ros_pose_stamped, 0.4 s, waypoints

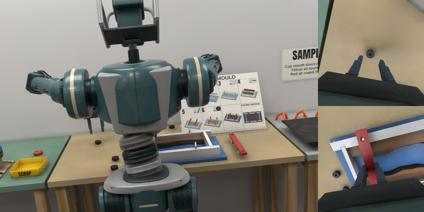R 317 -31 991, 0 0 -100, 0 -100 0, 23. L 509 240 973, -1 0 -100, 26 -97 0, 47. Base. Camera -1257 -45 1550, 96 -2 -26, -4 -99 -9
right_pose: {position: {x: 0.3169, y: -0.0314, z: 0.9913}, orientation: {x: 1.000, y: 0.002, z: -0.002, w: 0.000}}
right_gripper: {position: 0.0233}
left_pose: {position: {x: 0.5088, y: 0.2402, z: 0.9735}, orientation: {x: 0.991, y: 0.131, z: -0.003, w: 0.001}}
left_gripper: {position: 0.0472}
base: {forward: 0.0000, left: 0.0000, turn_left: 0.000}

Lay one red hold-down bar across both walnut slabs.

right_pose: {position: {x: 0.3171, y: -0.0310, z: 0.9640}, orientation: {x: 1.000, y: 0.002, z: -0.003, w: 0.000}}
right_gripper: {position: 0.0000}
left_pose: {position: {x: 0.5086, y: 0.2405, z: 0.9737}, orientation: {x: 0.992, y: 0.130, z: -0.002, w: 0.001}}
base: {forward: -0.0001, left: -0.0001, turn_left: 0.000}
